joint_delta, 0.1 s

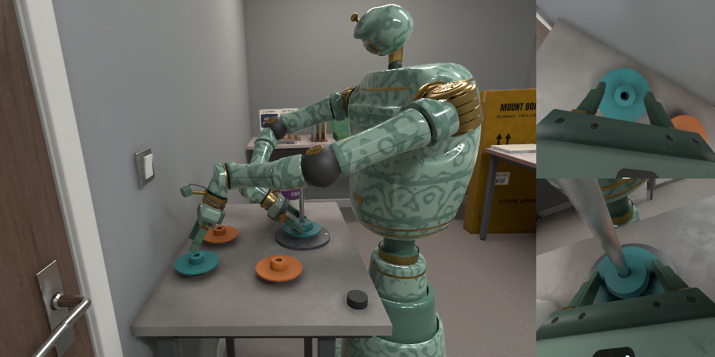R joints 80 26 -118 83 -72 88 -148, 301 -103 52, -75 27 -60, 34 94 0, 89. L joints 74 0 -83 49 64 -76 -98, 653 23 93, 50 3 -87, 6 -100 0, 68. Torso joints 379. Base. Camera 580 888 504, -16 -95 -27, -98 18 -4

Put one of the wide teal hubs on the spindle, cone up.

R506496490497512497494503 L500499500499500501499500 B500500500
